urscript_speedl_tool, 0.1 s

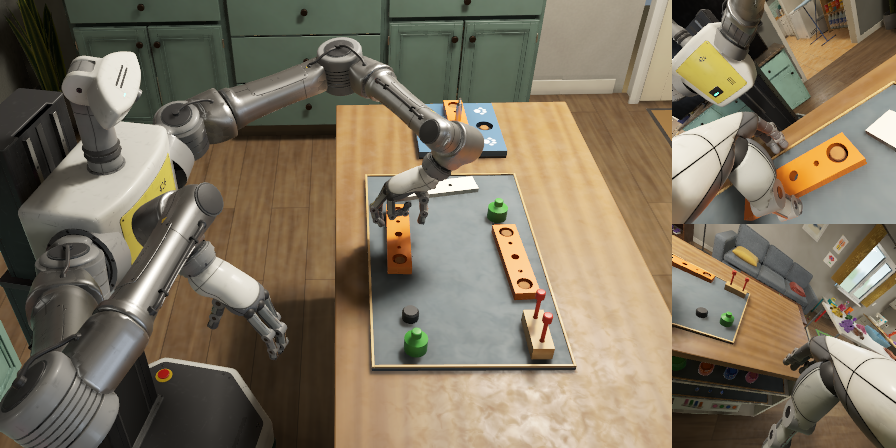R -162 857 776, 0 100 0, 91 0 -41, 104, tips 9 -10 133, 25 112 135, 7 113 135, -11 113 131. L 125 984 1218, -1 100 0, 100 1 5, 72, tips 11 -6 134, 26 -95 136, 7 -95 135, -11 -43 71. Base. Camera 1052, -1 63 77, 100 2 0

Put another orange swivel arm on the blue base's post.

speedl(in_tool([0.000, 0.000, 0.000, 0.00, 0.00, 0.00]), a=5) # right
rq_move(0) # right
set_thumb([0.000, 0.000, 0.000]) # right
set_index([0.000, 0.000, 0.000]) # right
set_middle([0.000, 0.000, 0.000]) # right
set_ring([0.000, 0.000, 0.000]) # right
speedl(in_tool([-0.022, -0.010, 0.053, 0.01, 0.01, 0.23]), a=5) # left
rq_move(76) # left
set_thumb([0.000, 0.000, 0.000]) # left
set_index([0.000, 0.000, 0.000]) # left
set_middle([0.000, 0.000, 0.000]) # left
set_ring([0.000, 0.000, 0.000]) # left
set_base([0.000, 0.000, 0.00])
